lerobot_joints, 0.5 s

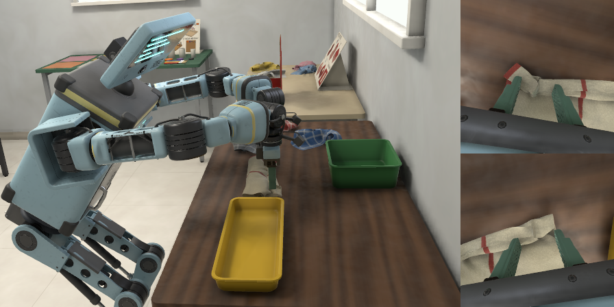R joints 135 16 -99 72 101 -86 52, 610 -79 38, 0 1 -100, 5 -100 -1, 54. L joints 134 19 -97 76 99 -88 55, 603 96 38, 0 1 -100, -2 -100 -1, 49. Torso joints 273. Base. Camera 674 -1431 645, -13 93 -35, 99 11 -6
{"right_j1.pos": 135.0, "right_j2.pos": 16.1, "right_j3.pos": -99.3, "right_j4.pos": 72.4, "right_j5.pos": 101.1, "right_j6.pos": -86.2, "right_j7.pos": 52.1, "right_grip.pos": 49, "left_j1.pos": 134.0, "left_j2.pos": 19.0, "left_j3.pos": -97.5, "left_j4.pos": 75.6, "left_j5.pos": 99.1, "left_j6.pos": -88.1, "left_j7.pos": 55.0, "left_grip.pos": 45, "t1.pos": 273.2, "forward.pos": 0.0, "left.pos": 0.0, "turn_left.pos": 0.0}

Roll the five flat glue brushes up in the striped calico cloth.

{"right_j1.pos": 138.2, "right_j2.pos": 16.3, "right_j3.pos": -98.2, "right_j4.pos": 71.4, "right_j5.pos": 103.4, "right_j6.pos": -89.3, "right_j7.pos": 40.3, "right_grip.pos": 72, "left_j1.pos": 137.2, "left_j2.pos": 19.2, "left_j3.pos": -96.6, "left_j4.pos": 75.0, "left_j5.pos": 101.2, "left_j6.pos": -91.1, "left_j7.pos": 43.0, "left_grip.pos": 72, "t1.pos": 273.3, "forward.pos": -0.1, "left.pos": 0.0, "turn_left.pos": 0.0}
